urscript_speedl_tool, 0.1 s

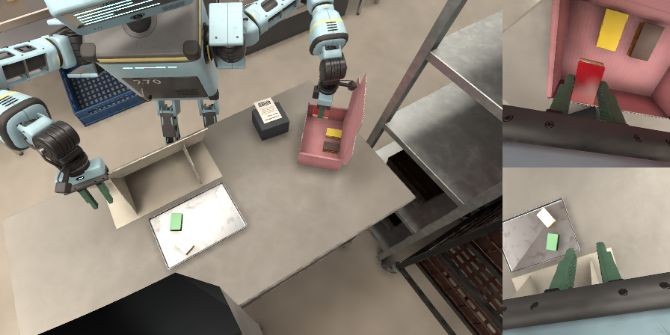R -431 749 303, 15 92 -36, -92 0 -39, 30. L 250 905 733, 1 100 -1, -23 -1 -97, 34. Base. Camera 1010, -2 88 47, 100 2 0

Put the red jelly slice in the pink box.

speedl(in_tool([0.000, 0.000, 0.000, 0.00, 0.00, 0.00]), a=5) # right
rq_move(185) # right
speedl(in_tool([-0.005, 0.002, 0.183, -0.02, -0.01, -0.03]), a=5) # left
rq_move(180) # left
set_base([0.000, 0.000, 0.00])
